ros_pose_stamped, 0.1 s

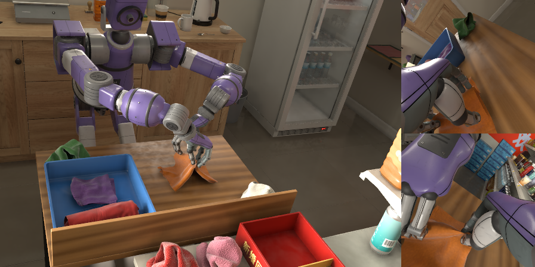R 583 172 89, 0 2 -100, 1 100 2, 0, tips 13 35 125, 19 50 125, 5 49 125, -13 47 121. L 487 172 75, 21 0 -98, 1 100 0, 49, tips 15 -15 124, 21 -79 125, 4 -79 125, -13 -80 121. Base. Camera 1634 -404 927, -75 41 -52, 39 91 16
right_pose: {position: {x: 0.5833, y: 0.1716, z: 0.0890}, orientation: {x: -0.005, y: -1.000, z: -0.010, w: 0.002}}
right_gripper: {position: 0.0000}
right_thumb: {thumb_x: 0.0134, thumb_y: 0.0349, thumb_z: 0.1246}
right_index: {index_x: 0.0191, index_y: 0.0500, index_z: 0.1254}
right_middle: {middle_x: 0.0047, middle_y: 0.0490, middle_z: 0.1250}
right_ring: {ring_x: -0.0125, ring_y: 0.0470, ring_z: 0.1213}
left_pose: {position: {x: 0.4873, y: 0.1718, z: 0.0750}, orientation: {x: 0.003, y: 0.995, z: -0.001, w: 0.104}}
left_gripper: {position: 0.0493}
left_thumb: {thumb_x: 0.0150, thumb_y: -0.0145, thumb_z: 0.1244}
left_index: {index_x: 0.0211, index_y: -0.0787, index_z: 0.1248}
left_middle: {middle_x: 0.0044, middle_y: -0.0789, middle_z: 0.1251}
left_ring: {ring_x: -0.0127, ring_y: -0.0796, ring_z: 0.1214}
base: {forward: 0.0000, left: 0.0000, turn_left: 0.000}

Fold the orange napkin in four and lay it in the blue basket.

right_pose: {position: {x: 0.5832, y: 0.1716, z: 0.0887}, orientation: {x: -0.005, y: -1.000, z: -0.010, w: 0.002}}
right_thumb: {thumb_x: 0.0165, thumb_y: 0.0545, thumb_z: 0.1179}
right_index: {index_x: 0.0199, index_y: 0.0379, index_z: 0.1209}
right_middle: {middle_x: 0.0047, middle_y: 0.0445, middle_z: 0.1230}
left_pose: {position: {x: 0.4868, y: 0.1693, z: 0.0765}, orientation: {x: 0.004, y: 0.994, z: 0.010, w: 0.110}}
left_gripper: {position: 0.0477}
left_thumb: {thumb_x: 0.0150, thumb_y: -0.0165, thumb_z: 0.1244}
left_index: {index_x: 0.0211, index_y: -0.0773, index_z: 0.1248}
left_middle: {middle_x: 0.0044, middle_y: -0.0774, middle_z: 0.1250}
left_ring: {ring_x: -0.0126, ring_y: -0.0790, ring_z: 0.1214}
base: {forward: 0.0000, left: 0.0001, turn_left: 0.000}
